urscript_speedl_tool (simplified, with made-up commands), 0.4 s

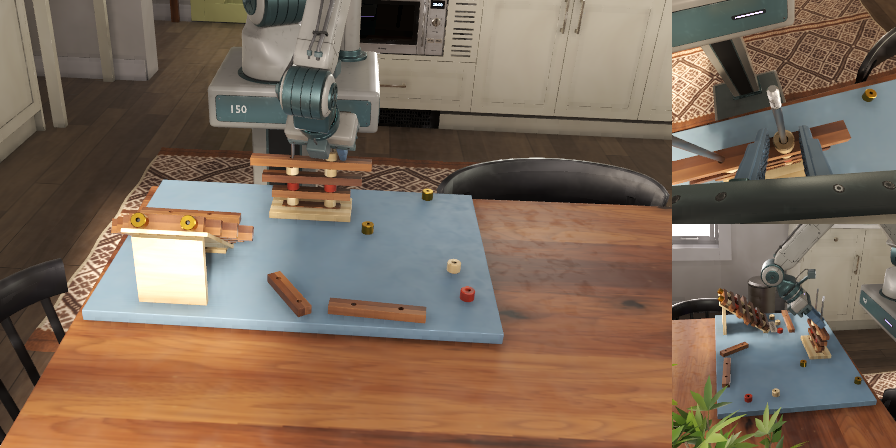R 6 502 1179, 17 70 69, 97 0 -23, 30. Camera 1402, 1 48 88, 100 -3 0

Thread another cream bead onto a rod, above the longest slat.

speedl(in_tool([-0.001, 0.000, -0.018, 0.00, 0.00, 0.00]), a=5)
rq_move(166)
